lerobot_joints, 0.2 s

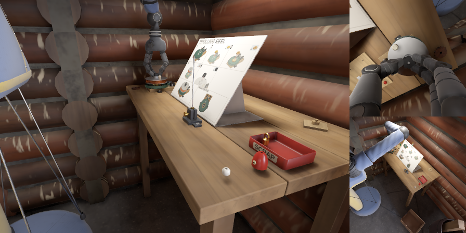R joints 106 0 -108 90 -72 15 40, 714 210 937, 0 1 -100, -77 64 0, 17, tips 0 -21 176, 15 19 177, -15 18 177. Torso joints 668. Base. Camera 404 -792 1083, 36 86 -36, 92 -38 0
{"j1.pos": 105.6, "j2.pos": -0.2, "j3.pos": -108.0, "j4.pos": 90.4, "j5.pos": -71.5, "j6.pos": 15.2, "j7.pos": 40.2, "grip.pos": 11, "thumb_x.pos": 0.0, "thumb_y.pos": -20.9, "thumb_z.pos": 175.7, "index_x.pos": 15.2, "index_y.pos": 18.8, "index_z.pos": 177.2, "middle_x.pos": -15.2, "middle_y.pos": 18.4, "middle_z.pos": 177.4, "t1.pos": 667.6, "forward.pos": 0.0, "left.pos": 0.0, "turn_left.pos": 0.0}

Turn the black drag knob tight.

{"j1.pos": 103.4, "j2.pos": 0.2, "j3.pos": -104.9, "j4.pos": 89.8, "j5.pos": -75.3, "j6.pos": 13.3, "j7.pos": 64.1, "grip.pos": 2, "thumb_x.pos": 0.0, "thumb_y.pos": 5.5, "thumb_z.pos": 163.4, "index_x.pos": 15.2, "index_y.pos": 0.0, "index_z.pos": 169.3, "middle_x.pos": -15.2, "middle_y.pos": -2.3, "middle_z.pos": 168.3, "t1.pos": 668.1, "forward.pos": 0.1, "left.pos": 0.1, "turn_left.pos": 0.0}
